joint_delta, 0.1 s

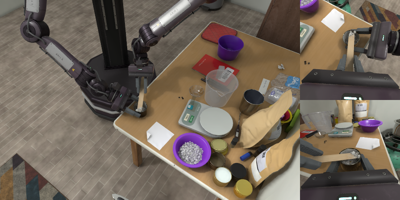R joints 30 21 -76 67 -4 12 -145, 506 91 27, 42 83 -37, 89 -46 0, 62. L joints 78 36 -127 112 -29 -51 130, 428 111 64, 51 -7 -85, -27 -96 -9, 23. Torso joints 542. Camera 1148 33 918, -61 10 -79, 16 99 0

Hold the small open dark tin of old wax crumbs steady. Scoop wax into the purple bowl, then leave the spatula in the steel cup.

R500499500499500501500494 L493519440528677433384477
